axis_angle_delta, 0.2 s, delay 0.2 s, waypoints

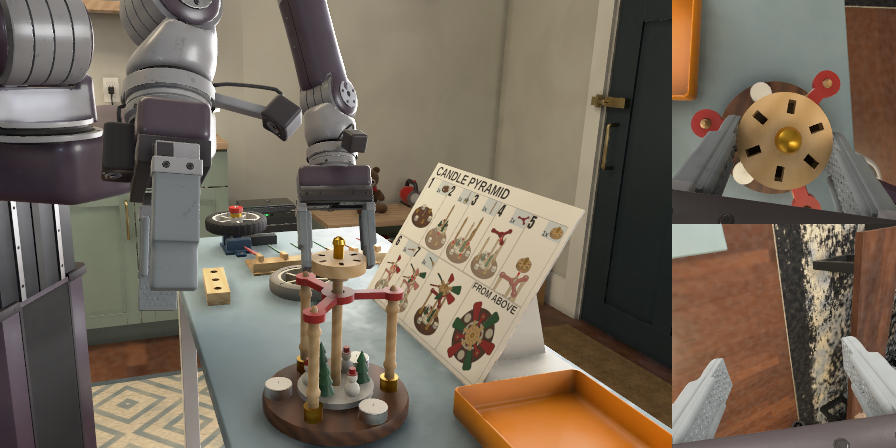R 322 -439 304, 15 -47 -87, 49 -73 48, 94. L 383 -67 209, 16 -46 -87, -95 -32 0, 71. Base. Camera 512 -825 459, -17 95 -26, 98 18 2

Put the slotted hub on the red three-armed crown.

right position: 0.0 0.0 0.0; gripper: 9.4
left position: 0.0 0.0 0.0; rotation: 0.27 0.55 0.79 0.7; gripper: 9.4
base: 0.0 0.1 -0.1
